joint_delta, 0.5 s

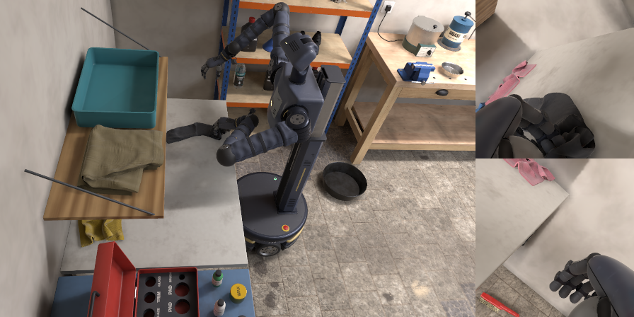R joints 14 120 -48 127 52 -10 55, 395 -441 895, 9 1 -100, 99 10 9, 55, tips 15 12 124, 21 82 125, 4 82 125, -13 82 122, -27 84 109. L joints 72 15 -111 132 6 -91 98, 361 -60 824, 26 -13 -96, -85 43 -29, 9, tips 15 -36 123, 21 -60 125, 4 -60 125, -13 -56 122, -27 -59 110. Torso joints 630. Base. Camera 598 1382 2204, -17 -66 -73, -99 10 13

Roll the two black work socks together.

Rt500500500i500500500m500501500r500500500l500499500 L501500503497503504498491t502480493i499510497m500506498r500501500l499501500
